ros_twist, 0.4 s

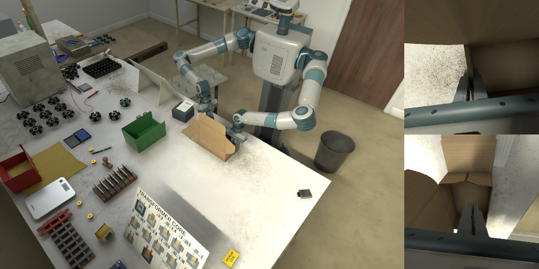R 547 -109 896, 14 42 -90, -98 18 -7, 4. L 573 69 816, 18 0 -98, -2 -100 0, 8. Base. Camera 1480 621 2015, -53 -47 -71, -65 76 -1

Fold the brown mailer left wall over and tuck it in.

right_twist: {linear: {x: -0.031, y: 0.191, z: 0.008}, angular: {x: 0.58, y: -0.09, z: -0.39}}
right_gripper: {position: 0.000}
left_twist: {linear: {x: -0.001, y: -0.001, z: -0.001}, angular: {x: 0.01, y: -0.02, z: 0.00}}
left_gripper: {position: 0.005}
cmd_vel: {linear: {x: 0.000, y: 0.000}, angular: {z: 0.000}}
